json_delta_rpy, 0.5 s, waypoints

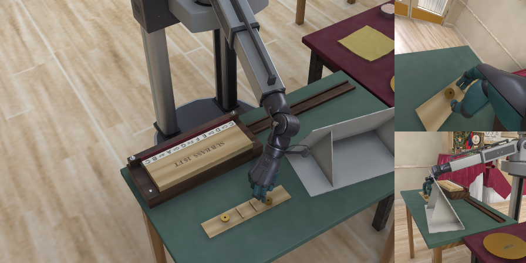R 769 -233 48, 0 0 -100, 37 -93 0, 35, tips 15 23 122, 24 73 123, 6 72 123, -9 31 78, -19 32 71. Base. Camera 1574 -821 1334, -64 30 -71, 48 88 -7

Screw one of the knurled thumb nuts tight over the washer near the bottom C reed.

{"arm": {"position": {"x": 9.4, "y": 4.1, "z": -17.6}, "grip": 0.38, "thumb": {"thumb_x": -0.2, "thumb_y": -0.1, "thumb_z": 0.0}, "index": {"index_x": 0.0, "index_y": 0.1, "index_z": 0.0}, "middle": {"middle_x": 0.0, "middle_y": 0.2, "middle_z": 0.1}, "ring": {"ring_x": 0.0, "ring_y": -0.1, "ring_z": -0.5}, "little": {"little_x": 0.6, "little_y": 0.6, "little_z": 0.4}}, "base": {"forward": 0.2, "left": 0.0, "turn_left": 0.0}}
